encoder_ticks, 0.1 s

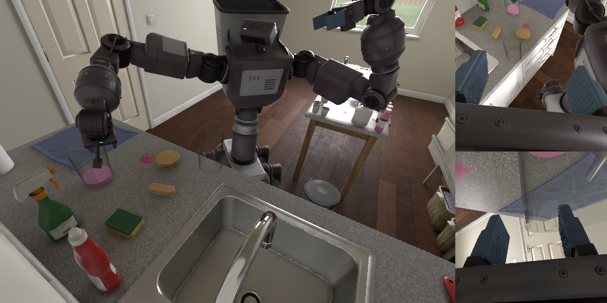R joints 79 105 -90 89 -85 102 -14, 409 -677 1057, -54 -19 -82, 24 -97 7, 60. L joints 81 43 1 119 -61 83 -3, 407 89 1439, -14 -92 -37, -97 20 -14, 94. Torso joints 223. Camera 1127 -414 1532, -76 21 -61, 24 97 4
2947,3247,1020,3062,1084,3205,1886,60,2972,2533,2060,3400,1354,2990,2009,94,223

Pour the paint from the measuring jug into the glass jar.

2930,3248,1012,3068,1084,3179,1889,60,2972,2533,2060,3400,1354,2990,2009,94,223
